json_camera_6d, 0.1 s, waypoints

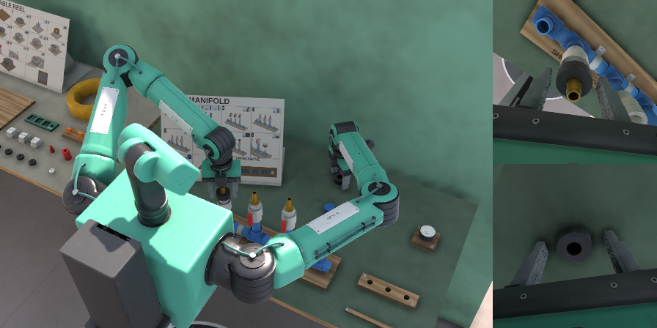R 322 47 1933, 5 70 72, 32 67 -67, 72. L -69 87 1682, 3 70 72, 100 -2 -2, 57. Base. Camera 1443, -5 -70 -71
{"right": {"position": [0.322, 0.047, 1.933], "rotation": [0.946, -0.263, 0.190, 0.321, 0.668, -0.671], "gripper": 0.072}, "left": {"position": [-0.069, 0.087, 1.682], "rotation": [0.002, -0.717, 0.697, 1.000, -0.020, -0.024], "gripper": 0.057}, "base": [0.000, 0.000, 0.000]}

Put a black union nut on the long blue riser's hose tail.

{"right": {"position": [0.322, 0.047, 1.933], "rotation": [0.946, -0.262, 0.194, 0.322, 0.669, -0.670], "gripper": 0.072}, "left": {"position": [-0.069, 0.079, 1.674], "rotation": [0.009, -0.713, 0.701, 0.999, -0.022, -0.035], "gripper": 0.057}, "base": [0.000, 0.000, 0.000]}
